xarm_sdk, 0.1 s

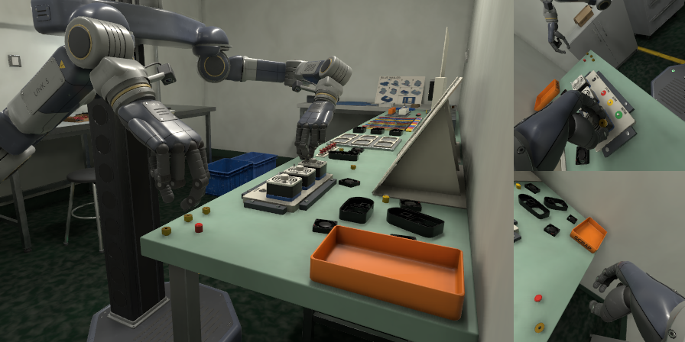R 450 -415 100, 0 0 -100, 100 0 0, 23, tips 15 28 124, 24 66 126, 6 66 125, -10 40 66, -22 39 59. L 464 86 68, 0 1 -100, 13 99 1, 16, tips 15 -31 124, 24 -63 125, 6 -62 125, -10 -41 62, -22 -39 56. Base. Camera 775 -791 267, -45 85 -26, 88 47 0
right.set_servo_cartesian([450.2, -415.1, 99.9, -179.8, 0.1, 90.0])
right.set_gripper_position(207)
right.move_thumb(15.2, 27.7, 124.3)
right.move_index(23.9, 66.2, 125.6)
right.move_middle(6.4, 65.8, 125.5)
right.move_ring(-9.7, 40.4, 66.1)
right.move_little(-21.7, 39.4, 59.2)
left.set_servo_cartesian([464.0, 86.3, 68.3, 179.2, -0.1, 172.7])
left.set_gripper_position(144)
left.move_thumb(15.1, -31.3, 124.2)
left.move_index(23.8, -62.7, 125.4)
left.move_middle(6.4, -62.4, 125.3)
left.move_ring(-9.9, -40.5, 61.7)
left.move_little(-21.6, -39.2, 55.7)
base.move(0.0, 0.0, 0.0)

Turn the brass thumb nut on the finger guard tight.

right.move_thumb(14.9, 27.6, 124.3)
right.move_index(23.7, 66.3, 125.3)
right.move_middle(6.4, 66.3, 125.4)
right.move_ring(-9.7, 40.4, 66.5)
right.move_little(-21.4, 38.9, 60.1)
left.set_servo_cartesian([462.9, 85.6, 69.3, 179.7, 0.1, 196.3])
left.set_gripper_position(145)
left.move_thumb(14.9, -31.1, 124.2)
left.move_index(23.9, -62.9, 125.5)
left.move_middle(6.5, -62.1, 125.4)
left.move_ring(-9.9, -40.5, 63.4)
left.move_little(-21.3, -39.2, 56.7)
base.move(-0.1, 0.1, 0.0)
